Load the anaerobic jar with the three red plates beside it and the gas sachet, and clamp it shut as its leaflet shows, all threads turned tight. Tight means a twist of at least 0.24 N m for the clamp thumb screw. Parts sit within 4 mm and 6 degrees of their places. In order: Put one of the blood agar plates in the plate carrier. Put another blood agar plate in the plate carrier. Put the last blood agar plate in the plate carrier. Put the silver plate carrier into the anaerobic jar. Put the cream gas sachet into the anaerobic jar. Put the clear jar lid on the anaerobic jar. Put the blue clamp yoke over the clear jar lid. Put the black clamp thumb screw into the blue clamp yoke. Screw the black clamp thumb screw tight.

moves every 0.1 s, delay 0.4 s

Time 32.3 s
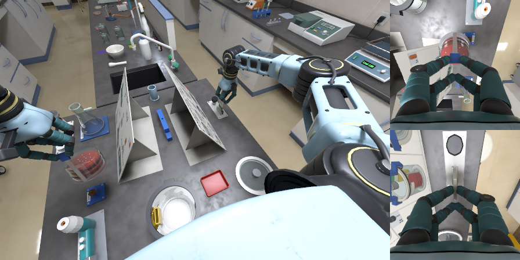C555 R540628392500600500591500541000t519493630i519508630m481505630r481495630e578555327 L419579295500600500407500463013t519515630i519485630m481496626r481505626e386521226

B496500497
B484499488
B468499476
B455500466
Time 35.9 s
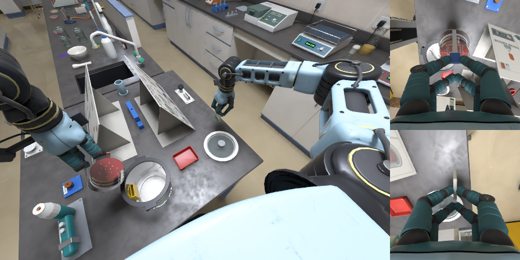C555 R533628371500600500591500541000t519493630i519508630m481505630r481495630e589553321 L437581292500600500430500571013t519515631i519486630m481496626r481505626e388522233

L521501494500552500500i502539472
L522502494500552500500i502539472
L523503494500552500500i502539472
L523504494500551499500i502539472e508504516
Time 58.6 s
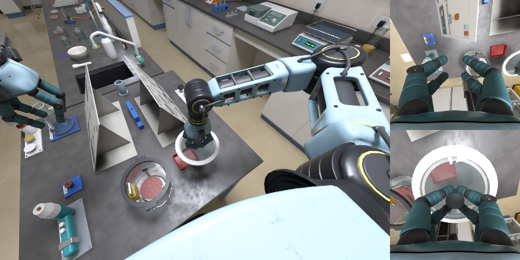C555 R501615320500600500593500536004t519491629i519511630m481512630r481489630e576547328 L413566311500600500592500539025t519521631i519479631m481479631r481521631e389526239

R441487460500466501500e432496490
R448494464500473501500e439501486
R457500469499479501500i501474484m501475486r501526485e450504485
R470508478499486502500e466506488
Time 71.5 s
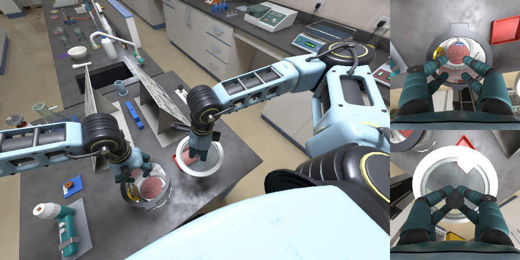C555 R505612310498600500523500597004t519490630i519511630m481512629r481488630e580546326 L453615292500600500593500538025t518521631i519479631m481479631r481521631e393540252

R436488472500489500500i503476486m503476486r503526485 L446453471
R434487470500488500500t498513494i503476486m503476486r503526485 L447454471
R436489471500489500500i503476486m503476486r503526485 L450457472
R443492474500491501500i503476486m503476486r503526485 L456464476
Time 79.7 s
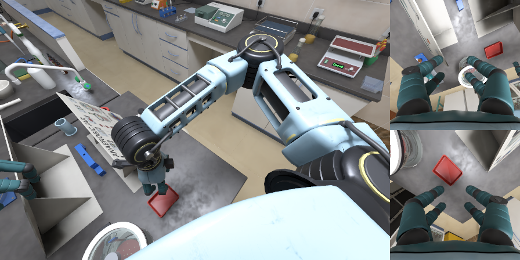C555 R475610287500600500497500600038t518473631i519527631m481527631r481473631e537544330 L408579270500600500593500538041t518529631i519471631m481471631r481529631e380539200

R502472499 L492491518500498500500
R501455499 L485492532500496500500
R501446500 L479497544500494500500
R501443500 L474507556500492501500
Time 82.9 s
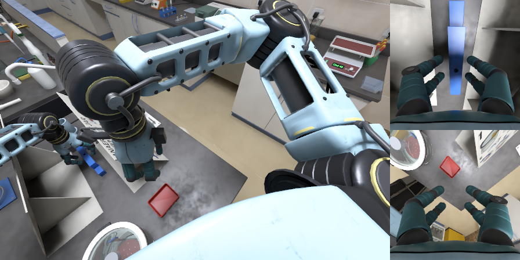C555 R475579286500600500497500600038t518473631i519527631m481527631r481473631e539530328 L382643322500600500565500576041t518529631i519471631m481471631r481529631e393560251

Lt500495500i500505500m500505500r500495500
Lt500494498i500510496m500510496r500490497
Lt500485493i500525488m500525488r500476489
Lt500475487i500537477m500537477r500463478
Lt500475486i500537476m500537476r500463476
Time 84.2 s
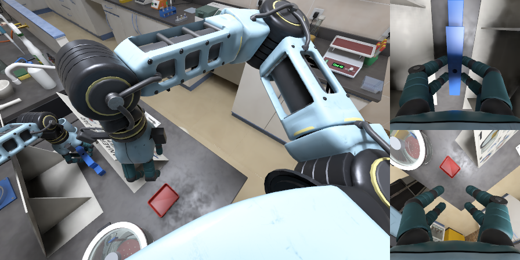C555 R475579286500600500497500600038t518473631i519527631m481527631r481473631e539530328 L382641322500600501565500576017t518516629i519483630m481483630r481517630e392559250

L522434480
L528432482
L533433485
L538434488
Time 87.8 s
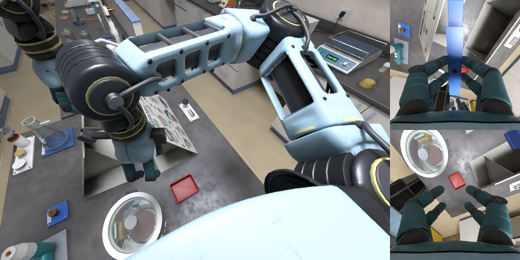C555 R475579286500600500497500600038t518473631i519527631m481527631r481473631e542530327 L433567321500600500565500576017t518516629i519483630m481483630r481517630e400523256

B497498577
B497498573
B497498569
B497498563
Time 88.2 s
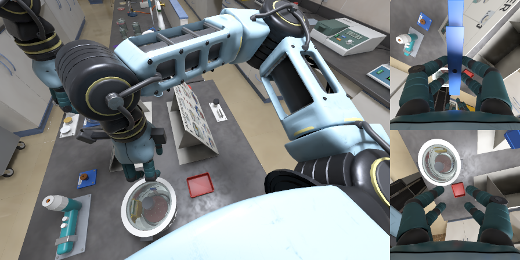C555 R475579286500600500497500600038t518473631i519527631m481527631r481473631e539530328 L434567320500600500565500576017t518516629i519483630m481483630r481517630e400523253

Lt500478489i500537476m500537476 B497499556
B498499548
B498499539
B499499530
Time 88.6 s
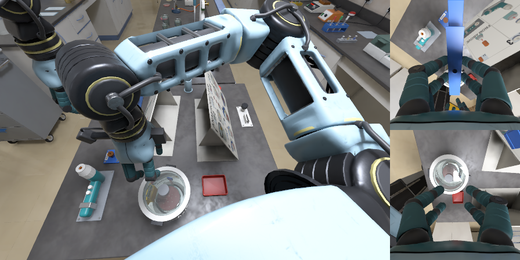C555 R475579286500600500497500600038t518473631i519527631m481527631r481473631e541530327 L434567321500600500565500576017t518516629i519483630m481483630r481517630e400523256

B499500521
B500500512
hold
hold
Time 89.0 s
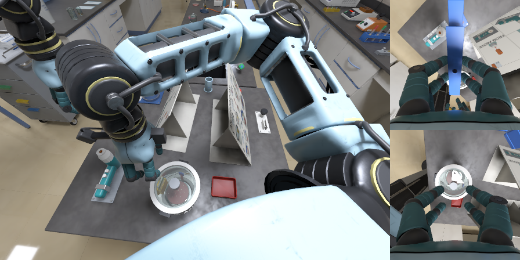C555 R475579286500600500497500600038t518473631i519527631m481527631r481473631e540530328 L434567321500600500565500576017t518516629i519483630m481483630r481517630e400523255

hold
hold
hold
hold
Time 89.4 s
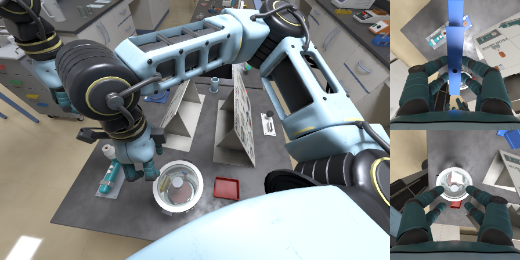C555 R475579286500600500497500600038t518473631i519527631m481527631r481473631e539530328 L434567321500600500565500576017t518516629i519483630m481483630r481517630e400523253

R504499510
R507499523
R512498539
R515497549
R517496559
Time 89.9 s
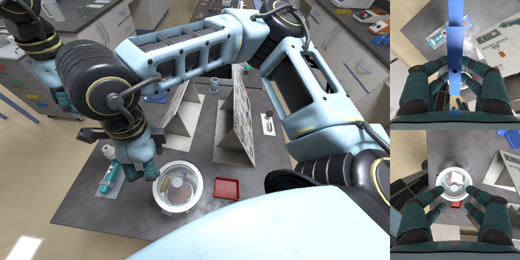C555 R475579286500600500497500600038t518473631i519527631m481527631r481473631e539530328 L434567321500600500565500576017t518516629i519483630m481483630r481517630e400523253

R518495565 L503500498
R519495569 L510504493500503500500
R520495570 L519510487500507500500
R520496569 L531516480500512500500
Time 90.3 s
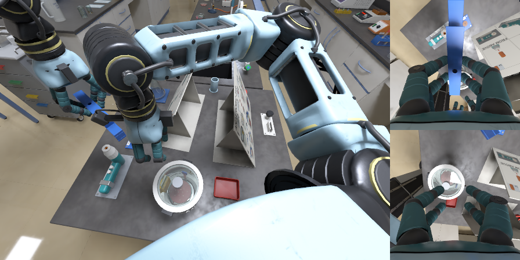C555 R478578298500600500497500600038t518473631i519527631m481527631r481473631e547532330 L433567321500600500565500576017t518516629i519483630m481483630r481517630e400523253

R519497566 L541521474500518500500
R517499559e509502499 L550526469500524500500
R515502550e506500499 L555529466500530499500
R510505537 L558530463499535499500
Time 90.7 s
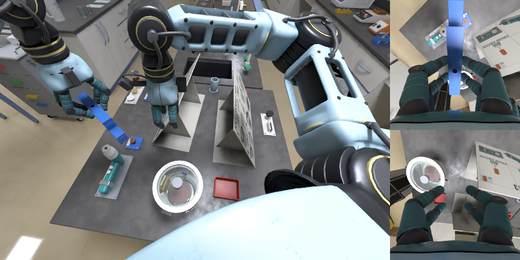C555 R484577319499600499497501600038t518473631i519527631m481527631r481473631e559536330 L435568319499600500566500575017t518516629i519483630m481483630r481517630e399523253

R507507525 L559530462499537499500
R503506513 L559531462499538499500
L559532463499538499500
L558532464500536499500e529510526
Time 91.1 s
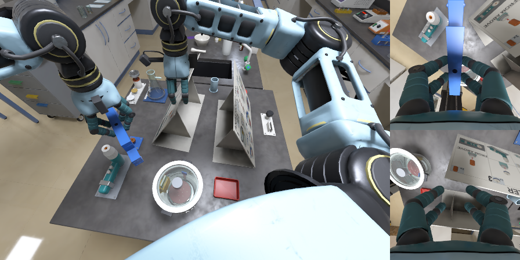C555 R490577343500600499497501600038t518473631i519527631m481527631r481473631e564537330 L452577309499600501584501554017t518516629i519483630m481483630r481517630e399525254

L556531465500533499500e533510526
L549529468500527499500e533510523
L541527473499521499500
L529523480500514499500
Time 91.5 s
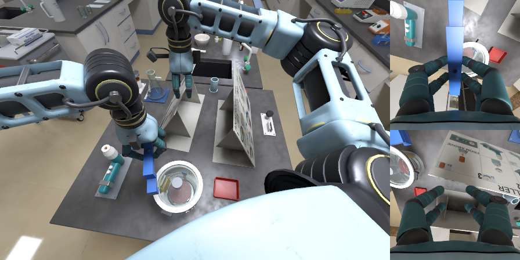C555 R492579351500600500497500600038t518473631i519527631m481527631r481473631e565538330 L473589297499600500599501511017t518516629i519483630m481483630r481517630e406529262

L519519486500509499500
L510512492
L504505495500502499500
hold
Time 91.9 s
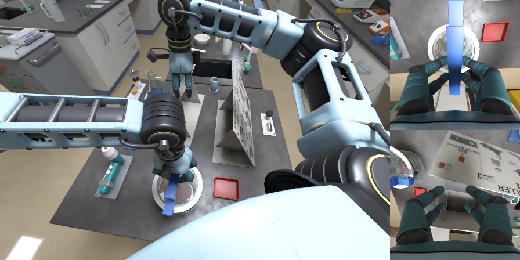C555 R492579351500600500497500600038t518473631i519527631m481527631r481473631e564538330 L490599286499600500597501476017t518517629i519483630m481483630r481517630e417532270

hold
hold
hold
L499499499
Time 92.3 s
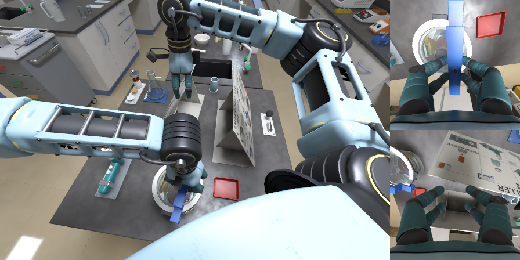C555 R492579351500600500497500600038t518473631i519527631m481527631r481473631e564538330 L496605283499600500595501469017t518516629i519483630m481483630r481517630e422535273

R499499498 L498499499
R498499497 Lt500478490i500537475m500537475r500464476
hold
L499499498
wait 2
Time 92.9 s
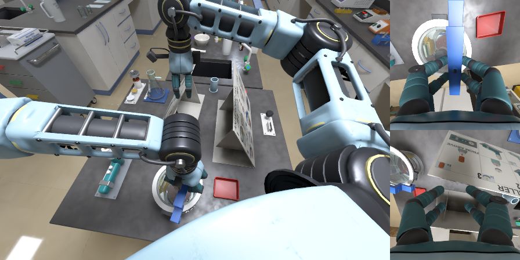C555 R492579351500600500497500600038t518473631i519527631m481527631r481473631e564538330 L495605283500600500595500468017t518516629i519483630m481483630r481517630e422535273

L499506499
L499514500
L499518500
L500518500
L500515499
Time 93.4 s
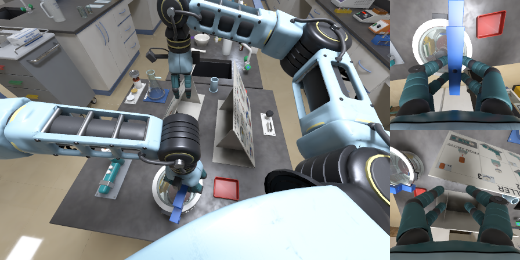C555 R492579350500600500497500600038t518473631i519527631m481527631r481473631e564538330 L495605283500600500595500468017t518517629i519483630m481483630r481517630e421535273

L500512498
L499508498
L499506498
L499504498
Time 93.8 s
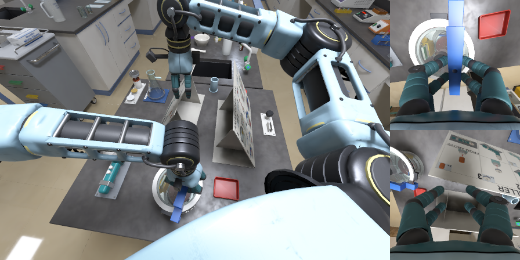C555 R492579350500600500497500600038t518473631i519527631m481527631r481473631e564538330 L495611284500600500595500468017t518517629i519483630m481483630r481517630e422537274

hold
hold
L496500500
L491500501
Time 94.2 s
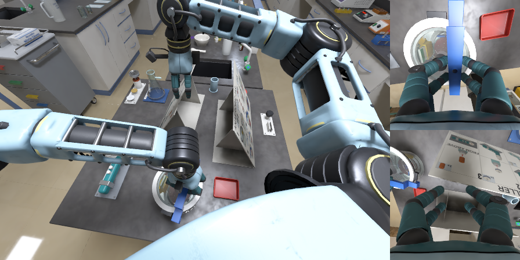C555 R492579350500600500497500600038t518473631i519527631m481527631r481473631e564538330 L495614284500600500595500468017t518517629i519483630m481483630r481517630e422539274

L487500503
L485500503
L485500504
L486500503
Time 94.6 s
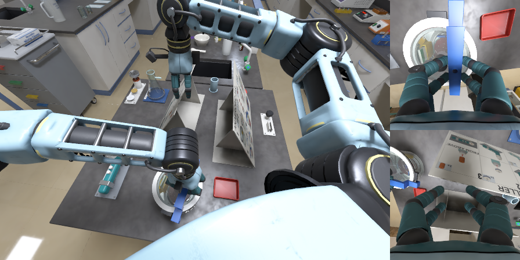C555 R492579350500600500497500600038t518473631i519527631m481527631r481473631e564538330 L494615284500600500595500468017t518517630i519484630m481483630r481517630e422539274

L489500502
L492500501
hold
hold
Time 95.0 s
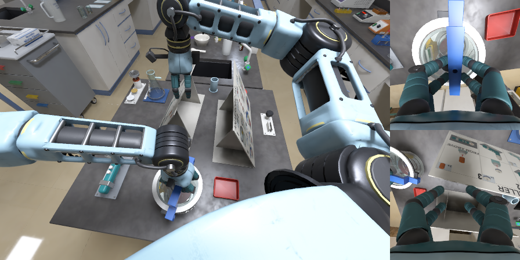C555 R492579350500600500497500600038t518473631i519527631m481527631r481473631e564538330 L490615285500600500595500468017t518517630i519484630m481483630r481517630e418539272

hold
L499501499t500483493i500529484m500530484r500471484
L499500499t500494498i500511496m500511496r500489496
Lt500501500i500499500m500499500r500501500
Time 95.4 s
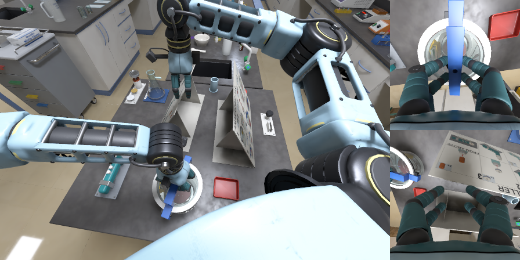C555 R492579350500600500497500600038t518473631i519527631m481527631r481473631e564538330 L487615286500600500595500468017t518517630i519484630m481483630r481517630e416539271

Lt500503500i500497500m500497500r500503500
L499499499t500504500i500495500m500495500r500504500
L499498499t500507500i500492500m500492500r500507500
L500492498t500507501i500493501m500493501r500507501
L500486498t500504501r500505501
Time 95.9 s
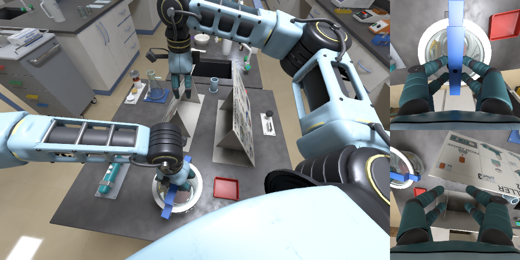C555 R492579350500600500497500600038t518473631i519527631m481527631r481473631e564538330 L487615286500600500595500468021t518519630i519482630m481482630r481519630e415539271

L500483498r500502501
L500483498
L500489498m500499500
L500494499i500499500
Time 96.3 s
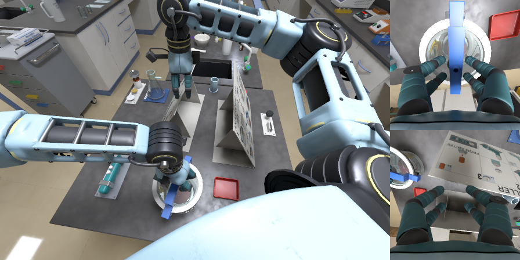C555 R492579350500600500497500600038t518473631i519527631m481527631r481473631e564538330 L487613286500600500595500468035t518526630i519475630m481475631r481526631e416539271

hold
hold
hold
R509496501500502500500 L493495506
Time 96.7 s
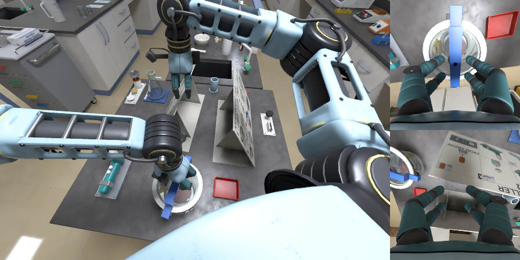C555 R492579350500600500497500600038t518473631i519527631m481527631r481473631e564538330 L487608286500600500595500468037t518527631i519474631m481473631r481527631e415536270

R520492505500503500500 L485490515
R534492509500506500500 L475489528
R546494513500508500500 L468491539
R557498516500512500500 L460495548
R565501519500514499500 L454498555
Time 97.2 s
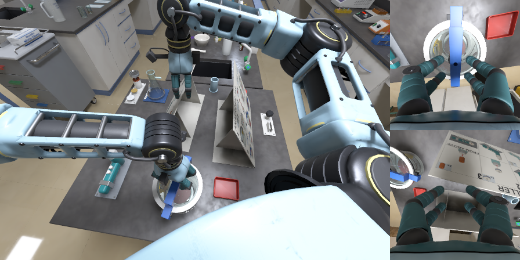C555 R492579351500600500497500600038t518473631i519527631m481527631r481473631e565538330 L487608287500600500595500468037t518527631i519473631m481473631r481527631e415536270

R571505520500517499500 L451502558e492507496
R573508521500519499500 L451505558e498507500
R573511521500521499500 L455507552
R572513521500522499500 L461509544
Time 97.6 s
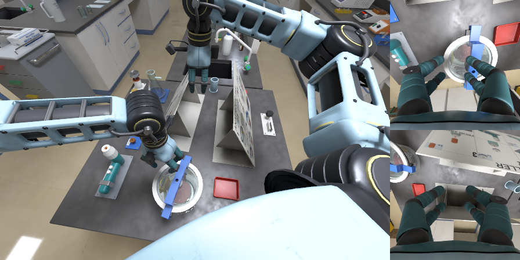C555 R507577355499600500507500600038t518473631i519527631m481527631r481473631e577539327 L477605300500600500595500468037t518527631i519473631m481473631r481527631e409536267

R571516520500523499500 L471511532
R571519520500523499500 L480512522
R570523520500524499500 L489509511
R569526520500524499500 L495505504
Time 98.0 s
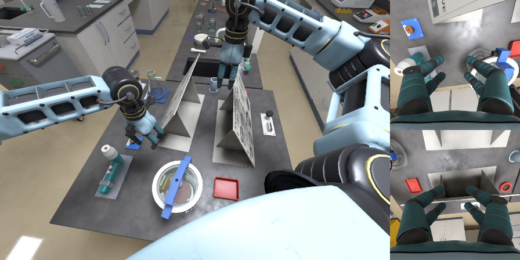C555 R532579363499600500529500596038t518473631i519527631m481527631r481473631e593542318 L460606320500600499595499468037t518527631i519473631m481473631r481527631e407539266

R567530519500524499500 L498501500501500500500
R565534518501523499500
R562540517501522499500
R559545517501522498500
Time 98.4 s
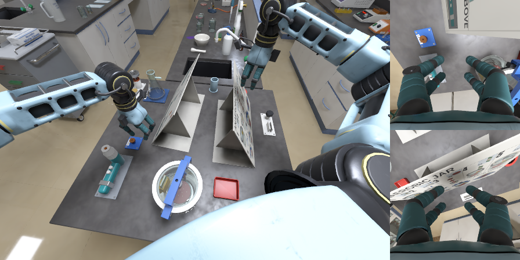C555 R557586371499600500554501584038t518473631i519527631m481527631r481473631e602546310 L452610330500600499595500469037t518527631i519473631m481473631r481527631e409542267

R553552515501521498500 L500500498
R546557513501519499500
R536560510501517499500
R527559507501514499500e488509513
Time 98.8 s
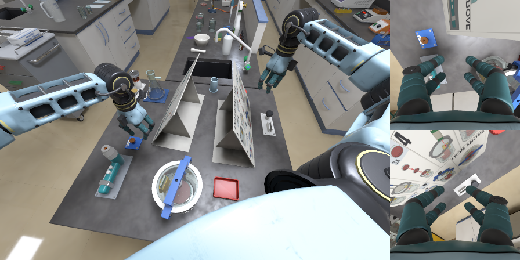C555 R580598378499600499576501565038t518473631i519527631m481527631r481473631e606548306 L451610330500600500595500468037t518527631i519473631m481473631r481527631e408543267

R517553504502511499500
R510544502502508499500
R505532500502505499500
R502522499501503499500
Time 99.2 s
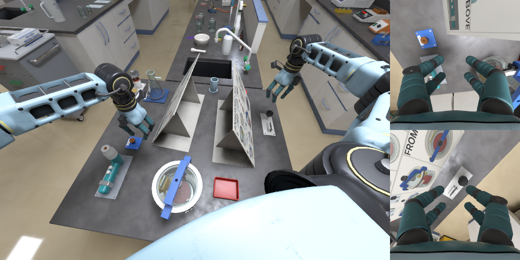C555 R597617383499600499589502546038t518473631i519527631m481527631r481473631e604551308 L451610330500600500595500469037t518527631i519473631m481473631r481527631e408543267

R500511499501502499500
hold
hold
hold
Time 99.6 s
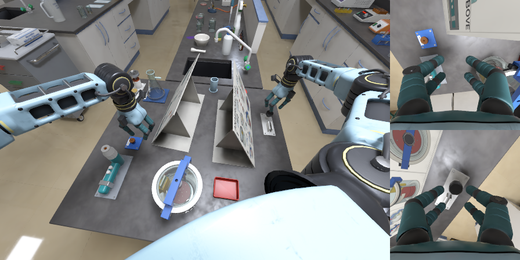C555 R602634384499600499594501535038t518473631i519527631m481527631r481473631e600554311 L451610330500600500595500469037t518527631i519473631m481473631r481527631e408542267

R499499498
hold
R499505498
R500514497
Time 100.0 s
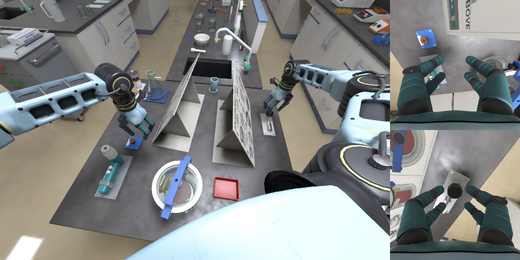C555 R602637385500600500594500534038t518473631i519527631m481527631r481473631e600555312 L451610330500600500595500469037t518527631i519473631m481473631r481527631e408542267

R499520497
R499522497
R499517498
R499509498
hold
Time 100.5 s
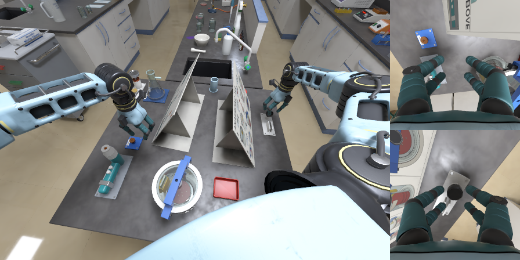C555 R602640384500600500594500534038t518473631i519527631m481527631r481473631e599556313 L451610330500600500595500469037t518527631i519473631m481473631r481527631e408542267

hold
hold
hold
hold
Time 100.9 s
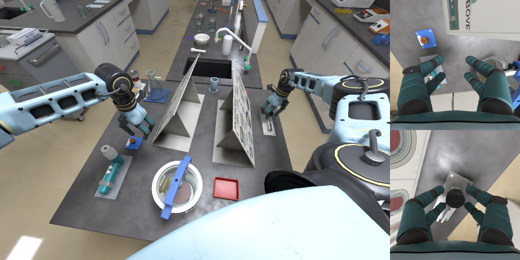C555 R602646384500600500594500534038t518473631i519527631m481527631r481473631e597559314 L451610330500600500595500469037t518527631i519473631m481473631r481527631e408542267

hold
R499498499
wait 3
Rt500506500i500495500m500494500r500506500
Rt500512500i500489500m500488500r500512500
Rt500512500i500489500m500488500
Rt500505500i500489500m500493500
Rt500505500i500496500m500498500r500505500
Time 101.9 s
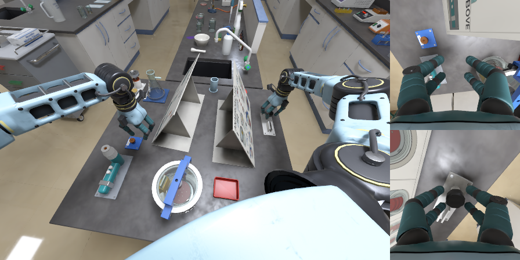C555 R602646384500600500594500534038t518473631i519527631m481527631r481473631e597559314 L451610330500600500595500469037t518527631i519473631m481473631r481527631e408542267

Rt500501500i500500499m500498500r500501500
Rt500512495i500485493m500482492r500517493
Rt500521489i500469483m500467482r500531483
R499498498t500526485i500463476m500461474r500537475
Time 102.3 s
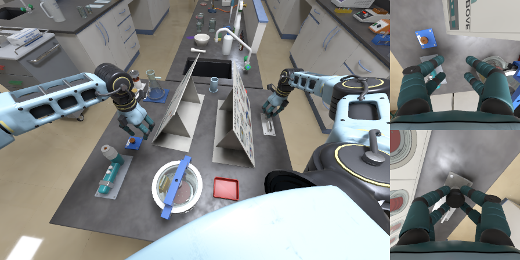C555 R602646384500600500594500534016t518484631i519516631m481517631r481483631e597559314 L451610330500600500595500469037t518527631i519473631m481473631r481527631e408542267

R499490498i500464476m500462474r500537475
R499482498t499523486i500465476m500462474r500537474
R499474498
R499470498500499501500
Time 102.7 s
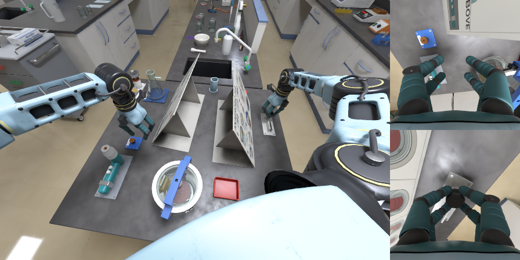C555 R602646384500600500594500534009t519488630i519513630m481515631r481486631e597559314 L451610330500600500595500469037t518527631i519473631m481473631r481527631e408542267

R498465496500496501500
R495460494500492500500
R488452488500486500500
R480446482500481500500
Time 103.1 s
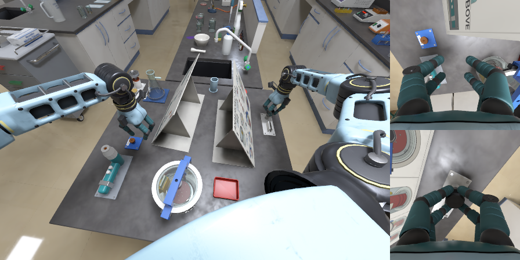C555 R602641384501600500594499534006t520490629i519512629m481513630r481487630e599557313 L451610330500600500595500469037t518527631i519473631m481473631r481527631e408542267

R471443473500475500500
R464443467499470500500
R458446462499466500500
R454450459499463500500
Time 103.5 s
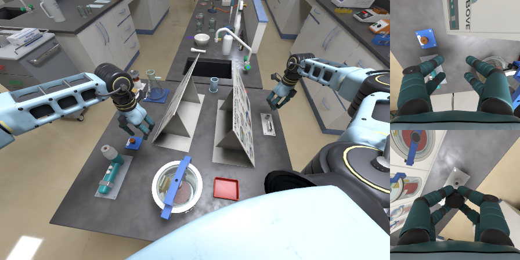C555 R600628383500600501591500542005t520490628i519512629m481513630r481487630e604552308 L451610330500600500595500469037t518527631i519473631m481473631r481527631e408542267

R451454457499460500500
R450458456498458500500
R449461454498456500500
R447464453498454500500
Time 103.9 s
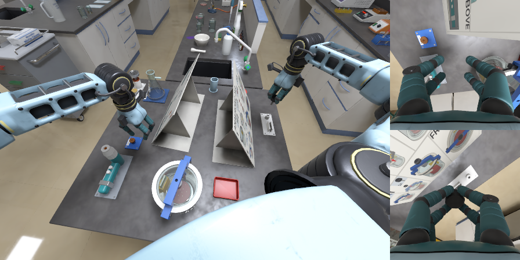C555 R589608373500600502572499570005t520490628i519512629m481513630r481487630e611549298 L451610330500600500595500469037t518527631i519473631m481473631r481527631e408543267

R446466452498452501500
R445469451498452500500
R444472451498451500500
R443474450498451500500
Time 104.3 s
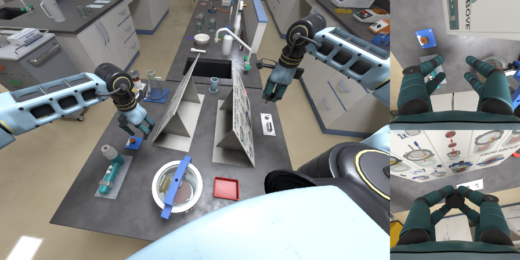C555 R572593358501600502530498595005t520490628i519512629m481513630r481487630e613548294 L451610330500600500595500469037t518527631i519473631m481473631r481527631e408543267

R442477450498450500500
R442480449498451500500e473486534
R441483448498451500500
R441486447499452500500
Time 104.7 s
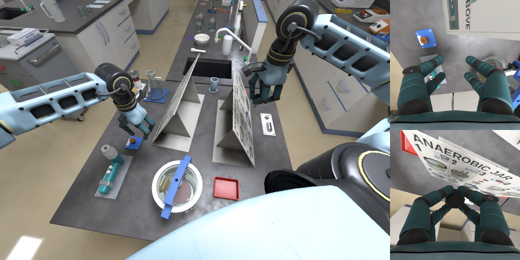C555 R553582342500600502472498596005t520490628i519512629m481513630r481487630e612547297 L451610330500600500595500469037t518527631i519473631m481473631r481527631e408543268

R441491447499453501500
R441496447498454501500
R440502447498456501500e434482536
R441509447498458500500e427483531
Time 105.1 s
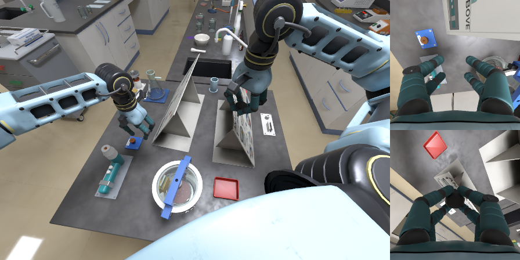C555 R533575325500600501423499564005t520490628i519512629m481513630r481487630e603543309 L451610330500600500595500469037t518527631i519473631m481473631r481527631e408543267

R443519448499461500500
R447529451499464501500
R455540459499468501500
R465547467498473501500
